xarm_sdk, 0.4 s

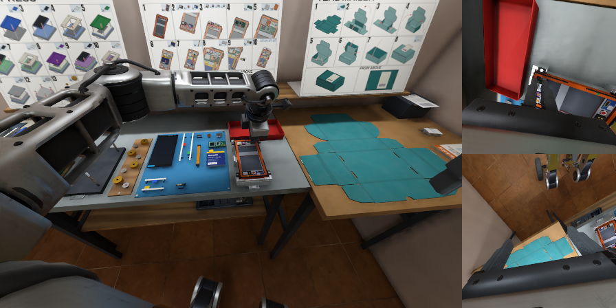R 295 -260 246, 0 0 -100, 0 100 0, 110. L 555 59 51, 28 6 -96, -90 -33 -28, 9. Base. Head 15 45. Camera 119 21 408, 68 18 -71, 26 -97 0
right.set_servo_cartesian([295.0, -260.0, 246.4, 180.0, 0.0, 180.0])
right.set_gripper_position(850)
left.set_servo_cartesian([555.3, 59.1, 50.5, -163.6, -1.9, -70.5])
left.set_gripper_position(73)
base.move(0.0, 0.0, 0.0)
head.move(15.0, 45.0)

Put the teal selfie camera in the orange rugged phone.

right.set_servo_cartesian([295.3, -259.8, 246.4, 180.0, 0.0, 180.0])
left.set_servo_cartesian([555.3, 59.1, 45.4, -163.7, -1.9, -70.5])
left.set_gripper_position(65)
